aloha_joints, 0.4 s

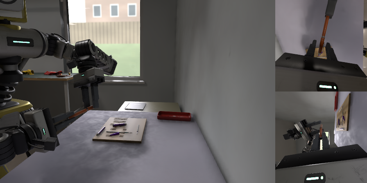R joints -1 30 -9 101 -56 64 -9, 393 -110 140, 22 97 10, 20 5 -98, 8. L joints 67 21 -71 111 -119 89 -23, 414 -16 155, 24 -27 -93, -93 22 -30, 32. Torso joints 364. Base. Camera 780 -617 334, -31 93 -19, 95 31 0
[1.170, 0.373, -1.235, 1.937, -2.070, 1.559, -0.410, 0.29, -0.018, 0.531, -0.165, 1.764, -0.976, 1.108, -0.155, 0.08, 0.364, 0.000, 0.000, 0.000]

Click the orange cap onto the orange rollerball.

[1.259, 0.362, -1.318, 1.932, -2.106, 1.744, -0.357, 0.29, -0.019, 0.531, -0.164, 1.764, -0.976, 1.109, -0.156, 0.00, 0.363, 0.000, 0.000, 0.000]
